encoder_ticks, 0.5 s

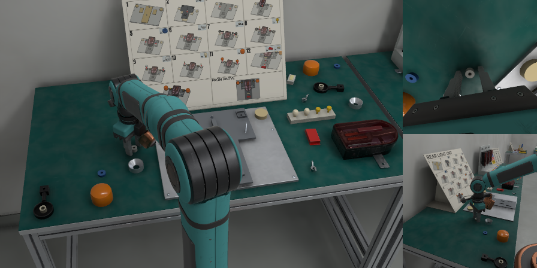R joints -11 -2 118 0 64 147, 590 105 14, 0 0 -100, 70 -71 0, 38. Base. Camera -460 141 1035, 71 -17 -68, -23 -97 1
1920,2024,3387,2046,2781,3718,38,0,0,2048

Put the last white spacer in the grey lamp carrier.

1921,2023,3389,2050,2778,3716,15,0,0,2048
